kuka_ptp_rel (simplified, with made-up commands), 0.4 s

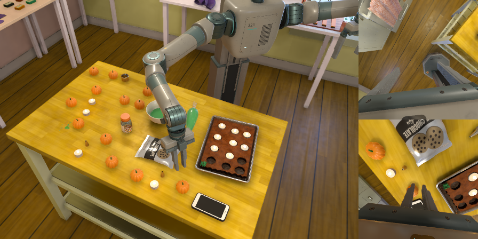R joints 78 66 -77 70 -94 80 -8, 659 -620 84, 17 4 -98, -19 98 1, 25. L joints 115 63 -84 125 116 -106 67, 429 324 323, 0 0 -100, 0 -100 0, 128. Torso joints 780. Base. Camera 1334 -868 1075, -67 24 -71, 32 95 2

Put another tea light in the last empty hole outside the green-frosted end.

R: PTP_REL {A1 -1.43, A2 -1.26, A3 1.36, A4 -12.76, A5 -0.97, A6 -4.62, A7 3.30}
